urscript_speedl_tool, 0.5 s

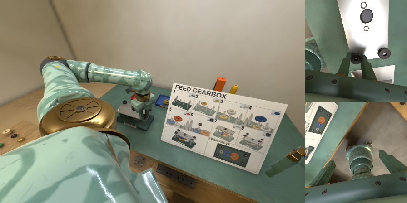R 295 275 41, 0 100 0, 47 0 -88, 110. L -45 425 408, 0 100 0, 71 0 70, 25. Base. Head 62 39. Camera 524, 0 63 78, 100 0 0

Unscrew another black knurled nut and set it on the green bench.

speedl(in_tool([0.000, 0.000, 0.000, 0.00, 0.00, 0.00]), a=5) # right
rq_move(0) # right
speedl(in_tool([0.001, -0.001, -0.001, 0.00, 0.00, -2.21]), a=5) # left
rq_move(254) # left
set_base([0.000, 0.000, 0.000])
set_head([0.00, 0.00])
